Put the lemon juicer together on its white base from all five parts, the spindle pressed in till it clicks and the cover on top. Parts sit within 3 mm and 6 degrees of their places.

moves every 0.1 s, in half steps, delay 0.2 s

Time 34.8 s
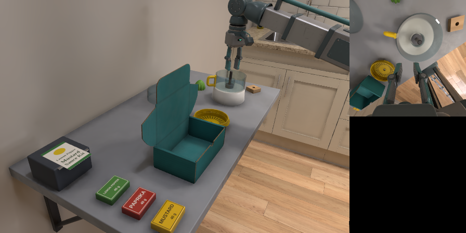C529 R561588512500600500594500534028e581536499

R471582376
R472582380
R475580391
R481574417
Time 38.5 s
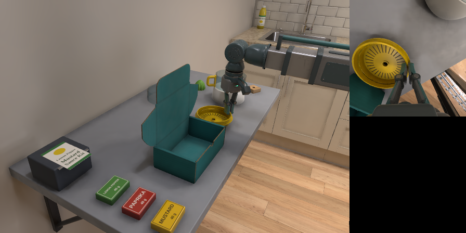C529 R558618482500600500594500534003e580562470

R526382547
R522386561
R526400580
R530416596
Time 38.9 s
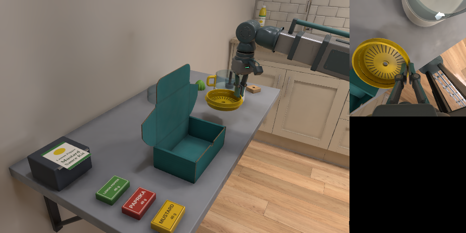C529 R565601487500600500594500535003e586548474

R535436611
R537454620
R539470627
R541482627
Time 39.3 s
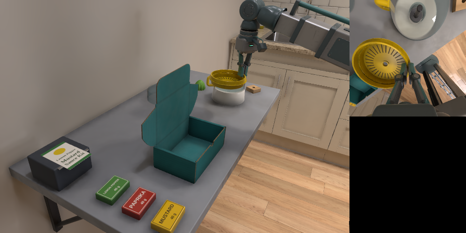C529 R570587501500600500594500535003e589536487

R540490625
R537498618
R530510596
R524518572
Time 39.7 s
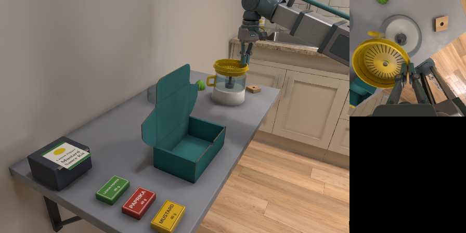C529 R576583524500600500594500534003e594532509

R515518541
hold
R502504507
hold
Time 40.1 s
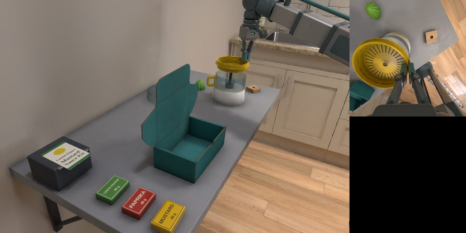C529 R580585535500600500594500534003e595534516

hold
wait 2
R500506500
R500512500
R500516500
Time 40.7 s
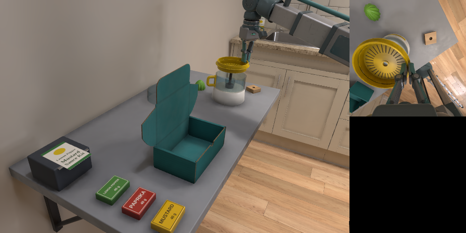C529 R580585536500600500594500535003e596534517

R500514500
R500514500
R500514500
R500518500
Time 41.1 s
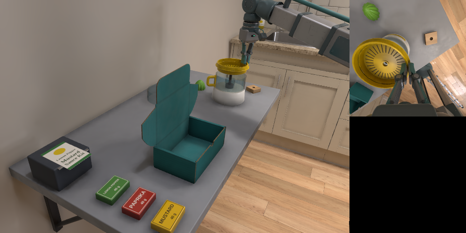C529 R580587536500600500594500534003e596536517

R500522500
R500522500
R500520500
R500518500
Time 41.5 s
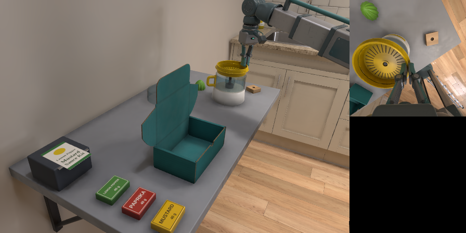C529 R580590536500600500594500534003e596538517

R500518500
R500520500
R500520500
R500518500
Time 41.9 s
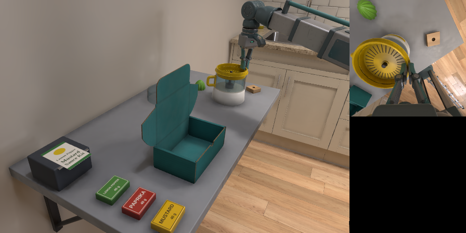C529 R580593536500600500594500534003e596541517

R500514500
hold
hold
hold
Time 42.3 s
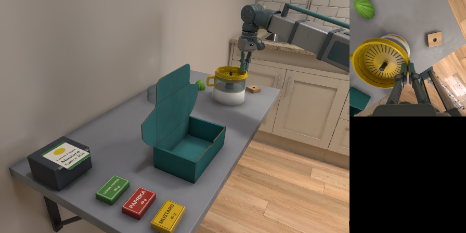C529 R580597536500600500594500534003e596544517

R500502500500500500514
hold
hold
hold
hold
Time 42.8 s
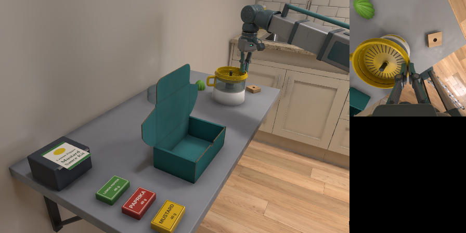C529 R580597536500600500594500534006e596544517

hold
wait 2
R498476501
R491454504500498500540
R474430514500486500540
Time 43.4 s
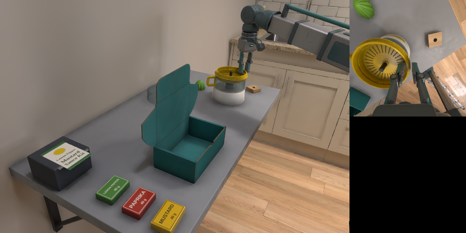C529 R580597536500600500594500534020e596544517

R453424526500470500540
R424442541500454500540
R400468554500442500540
R386500561500432500540
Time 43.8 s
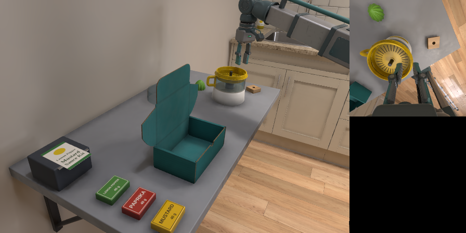C529 R576587538500600500590500543032e593537519

R382522564500426500500
R385542565500422500500
R388556561500420500500
R398572557500418500500
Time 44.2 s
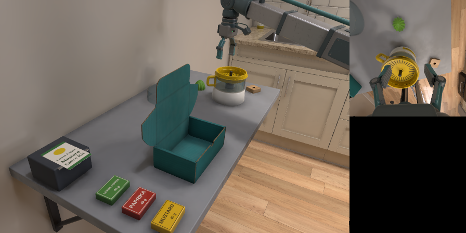C529 R556587549500600500564500577078e572535531

R407588552500420502500
R426600542500424502500
R443606529500428502500
R465596518502436500500
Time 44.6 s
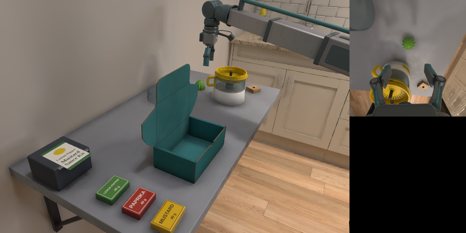C529 R542598557500600500530500595078e560542538

R479578509502446500500
R493548504502464500500
R498526501
hold
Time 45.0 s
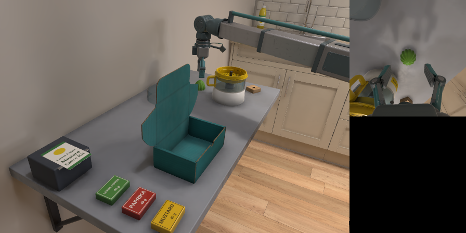C529 R535614560500600500494500600078e553558542

hold
hold
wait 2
R500526500
R501554502
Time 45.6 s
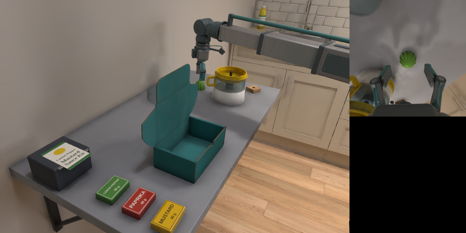C529 R535615560500600500491500600078e553559542

R501570502
R502568500
R500550500
R500534500
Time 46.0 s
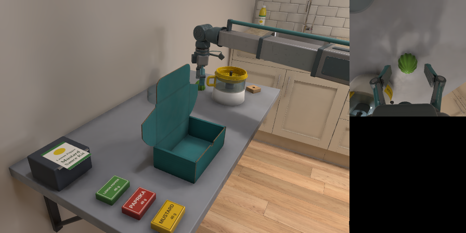C529 R536622560500600500491500600078e553564542

R500518500
R500508500
hold
R500500500500500500470
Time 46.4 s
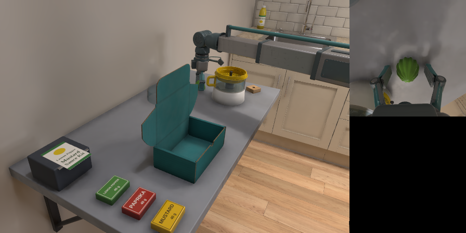C529 R536628560500600500491500600078e553570542

R500500500
hold
hold
hold
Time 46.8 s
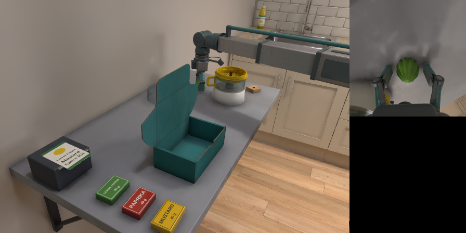C529 R536628560500600500491500600069e553571542

hold
hold
hold
R500478500
R500452500
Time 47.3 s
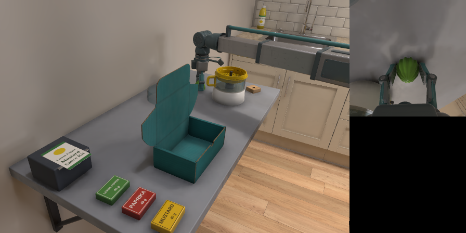C529 R536628560500600500491500600055e553571542

R502418499
R505394495
R511376490
R514368485
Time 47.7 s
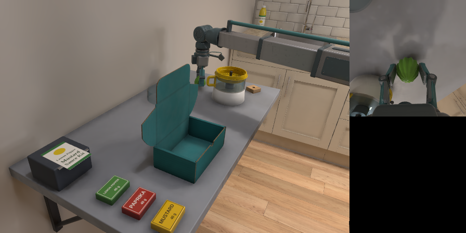C529 R536620560500600500491500600055e553565542

R525366475
R533370465
R552388447
R566410432
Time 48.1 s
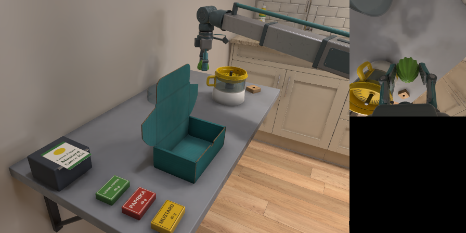C529 R538599557500600500491500600055e555547540

R582444415
R591474407
R593502405
R588516410
